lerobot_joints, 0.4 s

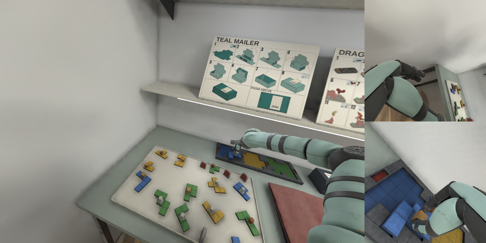R joints 15 103 -29 85 84 -48 75, 455 -663 48, -1 2 -100, 66 -75 -2, 5, tips 13 26 105, 13 50 105, 6 37 53. L joints -58 9 37 137 154 -80 46, 164 294 115, 35 -92 15, -85 -24 47, 81, tips 13 10 103, 18 -89 104, 3 -90 105. Torso joints 166. Base. Head -33 18. Camera 193 -53 526, 71 -51 -49, -52 -84 12
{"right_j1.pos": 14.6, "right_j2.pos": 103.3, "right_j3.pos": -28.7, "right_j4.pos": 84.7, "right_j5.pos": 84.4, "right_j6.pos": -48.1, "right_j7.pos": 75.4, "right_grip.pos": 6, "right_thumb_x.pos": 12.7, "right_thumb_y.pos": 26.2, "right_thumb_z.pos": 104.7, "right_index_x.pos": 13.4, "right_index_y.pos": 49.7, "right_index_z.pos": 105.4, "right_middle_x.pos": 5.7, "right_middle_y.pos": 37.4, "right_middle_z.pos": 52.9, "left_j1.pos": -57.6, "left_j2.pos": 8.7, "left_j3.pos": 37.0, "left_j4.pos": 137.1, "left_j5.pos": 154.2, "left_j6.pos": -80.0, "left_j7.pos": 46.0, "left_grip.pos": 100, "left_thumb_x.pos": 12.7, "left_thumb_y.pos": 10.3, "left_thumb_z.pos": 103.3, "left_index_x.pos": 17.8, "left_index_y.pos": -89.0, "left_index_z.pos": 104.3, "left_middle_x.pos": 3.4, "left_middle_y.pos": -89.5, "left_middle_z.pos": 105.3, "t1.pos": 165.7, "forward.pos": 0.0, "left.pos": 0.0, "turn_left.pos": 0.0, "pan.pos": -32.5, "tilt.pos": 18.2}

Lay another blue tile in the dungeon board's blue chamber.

{"right_j1.pos": 14.6, "right_j2.pos": 102.8, "right_j3.pos": -28.8, "right_j4.pos": 84.3, "right_j5.pos": 83.6, "right_j6.pos": -48.0, "right_j7.pos": 75.4, "right_grip.pos": 0, "right_thumb_x.pos": 13.8, "right_thumb_y.pos": 38.6, "right_thumb_z.pos": 100.6, "right_index_x.pos": 15.1, "right_index_y.pos": 38.4, "right_index_z.pos": 101.4, "right_middle_x.pos": 5.7, "right_middle_y.pos": 37.4, "right_middle_z.pos": 52.8, "left_j1.pos": -57.6, "left_j2.pos": 8.7, "left_j3.pos": 36.9, "left_j4.pos": 137.1, "left_j5.pos": 154.2, "left_j6.pos": -80.0, "left_j7.pos": 46.0, "left_grip.pos": 100, "left_thumb_x.pos": 12.7, "left_thumb_y.pos": 10.3, "left_thumb_z.pos": 103.3, "left_index_x.pos": 17.8, "left_index_y.pos": -89.0, "left_index_z.pos": 104.3, "left_middle_x.pos": 3.4, "left_middle_y.pos": -89.5, "left_middle_z.pos": 105.3, "t1.pos": 165.8, "forward.pos": 0.0, "left.pos": 0.1, "turn_left.pos": 0.0, "pan.pos": -32.5, "tilt.pos": 18.2}
